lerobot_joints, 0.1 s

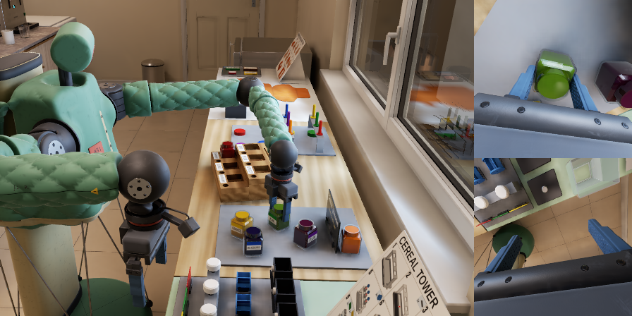R joints 15 110 -7 106 111 -92 12, 564 -686 292, 0 0 -100, 0 -100 0, 110. L joints 93 24 -95 99 92 -85 118, 755 -44 59, 0 0 -100, 69 -73 0, 55. Torso joints 498. Base. Camera 825 -1337 860, -14 89 -43, 99 17 2
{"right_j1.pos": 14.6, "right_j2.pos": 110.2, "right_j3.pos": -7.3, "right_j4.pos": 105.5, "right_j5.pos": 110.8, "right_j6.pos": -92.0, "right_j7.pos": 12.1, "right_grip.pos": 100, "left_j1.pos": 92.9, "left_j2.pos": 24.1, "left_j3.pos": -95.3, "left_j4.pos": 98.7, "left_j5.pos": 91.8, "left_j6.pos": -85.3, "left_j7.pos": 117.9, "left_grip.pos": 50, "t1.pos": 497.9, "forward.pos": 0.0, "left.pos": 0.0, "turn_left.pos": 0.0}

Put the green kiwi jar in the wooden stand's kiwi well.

{"right_j1.pos": 14.6, "right_j2.pos": 110.2, "right_j3.pos": -7.2, "right_j4.pos": 105.5, "right_j5.pos": 110.8, "right_j6.pos": -92.0, "right_j7.pos": 12.1, "right_grip.pos": 100, "left_j1.pos": 93.0, "left_j2.pos": 24.1, "left_j3.pos": -95.3, "left_j4.pos": 98.7, "left_j5.pos": 91.8, "left_j6.pos": -85.4, "left_j7.pos": 117.9, "left_grip.pos": 39, "t1.pos": 497.8, "forward.pos": 0.0, "left.pos": 0.0, "turn_left.pos": 0.0}
